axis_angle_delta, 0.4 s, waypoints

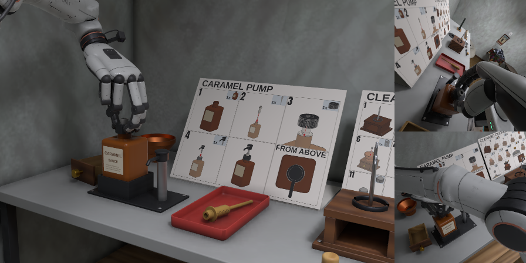R 602 25 178, 0 -1 -100, -34 -94 1, 35, tips 19 40 176, 34 95 178, 9 97 177, -15 61 80, -31 59 72. Camera -331 -546 400, 90 37 -22, 38 -92 2

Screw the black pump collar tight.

position: -0.1 0.2 0.2; rotation: 0.19 -0.33 -0.92 1.2; gripper: 4.1; thumb: 0.0 -0.3 0.0; index: 0.0 0.3 0.0; middle: 0.0 0.3 0.0; ring: 0.0 0.0 0.0; little: 0.1 0.0 0.0
